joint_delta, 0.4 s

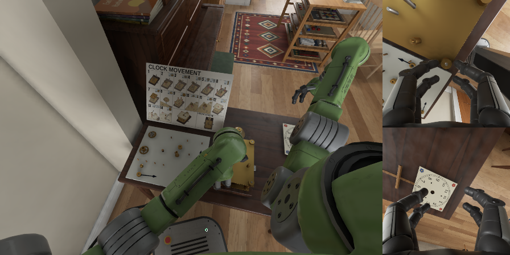R joints 46 29 62 20 56 -142 10, 461 -594 204, 0 0 -100, 100 0 0, 69, tips 18 -43 146, 18 43 147, -18 43 147, -18 -43 147. L joints -60 -25 96 32 48 -131 110, 284 -157 115, 0 0 -100, -100 -3 0, 27, tips 19 22 147, 18 -22 146, -18 -22 146, -18 21 146. Torso joints 691. Base. Camera 103 -18 747, 55 -12 -82, -21 -98 0

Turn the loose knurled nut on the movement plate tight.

R500500500500500500500501i500500500m500500500r500500500 L491494499509503495748500t500500500i500500500m500500500r500500500 B500500500
